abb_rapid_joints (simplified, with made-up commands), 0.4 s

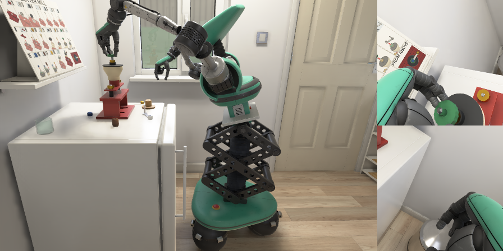R joints 85 49 -40 133 70 -100 60, 459 -104 961, -2 15 -99, 98 20 1, 17, tips 15 24 124, 15 70 125, 7 43 74, -10 41 66, -21 39 60. L joints -8 131 48 79 129 -72 -7, 582 281 1128, 0 -1 -100, -89 46 -1, 32, tips 15 -21 124, 24 -68 126, 6 -67 125, -10 -43 56, -22 -42 51. Torso joints 120. Base. Camera 56 1368 1219, 15 -93 -35, -99 -16 2
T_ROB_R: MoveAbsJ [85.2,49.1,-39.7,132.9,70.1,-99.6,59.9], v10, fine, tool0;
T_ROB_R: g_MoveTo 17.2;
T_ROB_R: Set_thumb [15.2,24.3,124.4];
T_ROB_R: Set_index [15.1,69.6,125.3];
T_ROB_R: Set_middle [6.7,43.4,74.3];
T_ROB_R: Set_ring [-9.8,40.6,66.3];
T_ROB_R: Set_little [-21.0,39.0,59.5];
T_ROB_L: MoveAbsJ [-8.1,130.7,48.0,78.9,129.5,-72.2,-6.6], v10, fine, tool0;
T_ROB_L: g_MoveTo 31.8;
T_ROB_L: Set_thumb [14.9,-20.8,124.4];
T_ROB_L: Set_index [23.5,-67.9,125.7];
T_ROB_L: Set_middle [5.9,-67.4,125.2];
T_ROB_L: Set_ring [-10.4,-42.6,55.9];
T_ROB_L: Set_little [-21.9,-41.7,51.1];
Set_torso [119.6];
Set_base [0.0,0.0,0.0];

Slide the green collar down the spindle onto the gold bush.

T_ROB_R: MoveAbsJ [85.2,49.1,-39.7,132.8,70.0,-99.6,59.9], v10, fine, tool0;
T_ROB_R: g_MoveTo 16.9;
T_ROB_R: Set_thumb [15.4,24.5,124.4];
T_ROB_R: Set_index [14.6,69.8,125.4];
T_ROB_R: Set_middle [6.6,43.5,74.5];
T_ROB_R: Set_ring [-9.8,40.7,66.3];
T_ROB_R: Set_little [-20.8,38.9,59.5];
T_ROB_L: MoveAbsJ [-8.0,128.9,47.1,81.9,128.3,-70.3,-5.9], v50, fine, tool0;
T_ROB_L: g_MoveTo 16.3;
T_ROB_L: Set_thumb [15.9,-35.9,121.4];
T_ROB_L: Set_index [22.5,-59.9,123.7];
T_ROB_L: Set_middle [5.9,-60.4,122.2];
T_ROB_L: Set_ring [-10.6,-43.0,55.7];
T_ROB_L: Set_little [-21.5,-41.7,51.1];
Set_base [-0.1,0.1,0.0];
